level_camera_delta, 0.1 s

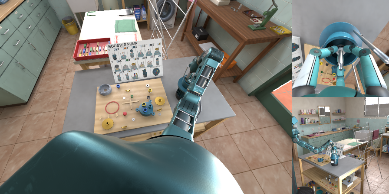R 293 544 482, 0 100 0, -2 0 -100, 20, tips 0 -17 152, 16 9 152, -17 10 152. Base. Head 34 57. Camera 737, 0 84 54, 100 0 0

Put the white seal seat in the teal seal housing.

R500501500500500500485t500508497i490496495m510494495 B500500500
